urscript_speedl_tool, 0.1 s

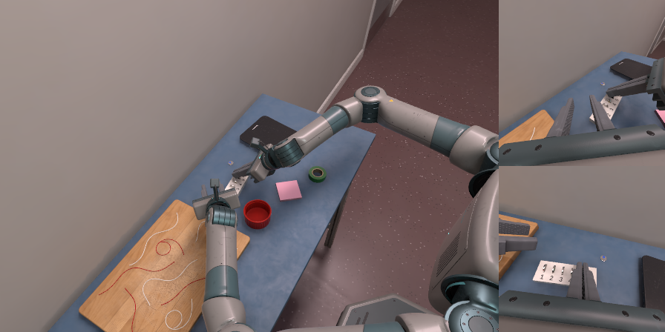R -61 1007 829, -63 72 29, 42 0 91, 2. L -139 957 733, -20 52 83, 95 -9 29, 38. Base. Camera 1049, -1 76 65, 100 2 0

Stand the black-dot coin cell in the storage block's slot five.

speedl(in_tool([-0.004, 0.000, 0.005, 0.00, 0.00, 0.00]), a=5) # right
rq_move(255) # right
speedl(in_tool([0.000, 0.000, 0.000, 0.00, 0.00, 0.00]), a=5) # left
rq_move(179) # left
set_base([0.000, 0.000, 0.00])
